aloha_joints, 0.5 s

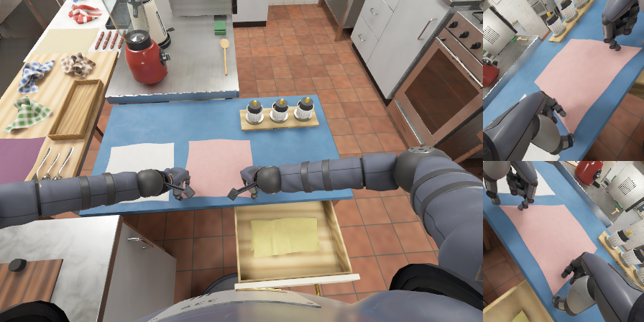R joints 53 29 -102 93 20 -52 74, 452 -64 878, -12 -4 -99, 93 33 -12, 22, tips 15 21 124, 15 72 126, 7 43 74, -10 40 66, -21 39 59. L joints 54 43 -103 94 24 -40 66, 468 165 879, -12 4 -99, -93 35 13, 22, tips 15 -21 125, 16 -72 126, 6 -43 74, -10 -41 66, -21 -39 60. Torso joints 912. Base. Head -5 58. Camera 119 -6 1609, 53 -5 -85, -9 -100 0
[0.945, 0.742, -1.790, 1.646, 0.419, -0.703, 1.153, 0.23, 0.015, -0.021, 0.125, 0.016, -0.072, 0.126, 0.006, -0.043, 0.074, -0.010, -0.041, 0.066, -0.021, -0.039, 0.060, 0.917, 0.511, -1.784, 1.629, 0.349, -0.905, 1.295, 0.23, 0.015, 0.021, 0.124, 0.015, 0.072, 0.126, 0.007, 0.043, 0.074, -0.010, 0.040, 0.066, -0.021, 0.039, 0.059, 0.912, 0.000, 0.000, 0.000, -0.088, 1.011]

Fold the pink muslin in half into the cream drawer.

[0.928, 0.751, -1.784, 1.665, 0.393, -0.714, 1.168, 0.23, 0.015, -0.021, 0.125, 0.014, -0.073, 0.126, 0.006, -0.043, 0.074, -0.010, -0.041, 0.066, -0.021, -0.039, 0.060, 0.905, 0.515, -1.783, 1.641, 0.333, -0.914, 1.304, 0.23, 0.015, 0.021, 0.124, 0.016, 0.073, 0.126, 0.006, 0.043, 0.074, -0.010, 0.040, 0.066, -0.021, 0.039, 0.059, 0.912, 0.000, 0.000, 0.000, -0.087, 1.010]
